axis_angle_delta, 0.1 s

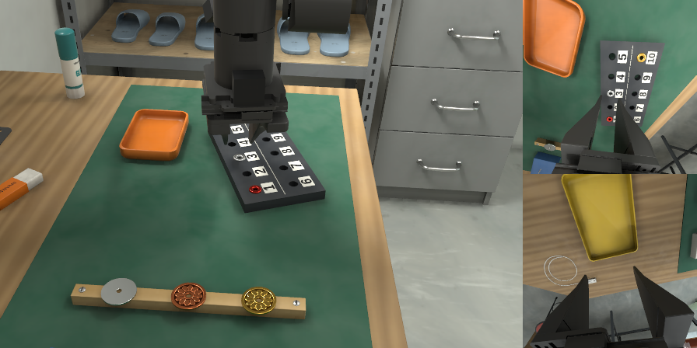R 399 -295 125, -4 5 -100, 2 100 5, 75. L 391 340 45, 0 0 -100, 98 19 0, 26. Camera 436 -192 370, -3 81 -58, 100 5 3

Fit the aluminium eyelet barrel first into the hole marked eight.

left position: 0.1 0.0 -0.2; rotation: 0.00 -0.02 -1.00 3.6; gripper: 2.7
